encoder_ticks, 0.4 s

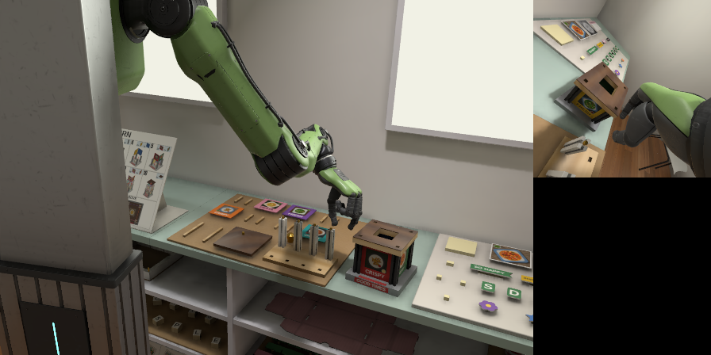R joints -1 36 87 -109 100, 307 -492 151, -22 3 -97, -35 -93 6, 15, tips 15 26 124, 15 68 126, 6 43 74, -10 40 66. Torso joints 854. Base. Camera -815 -532 685, 92 19 -35, 21 -98 1
2033,2454,3038,809,3186,15,15,26,124,15,68,126,6,43,74,-10,40,66,854,0,0,2048

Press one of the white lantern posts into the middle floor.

2032,2455,3038,809,3187,15,15,26,124,16,69,125,6,44,74,-10,40,66,854,0,0,2112
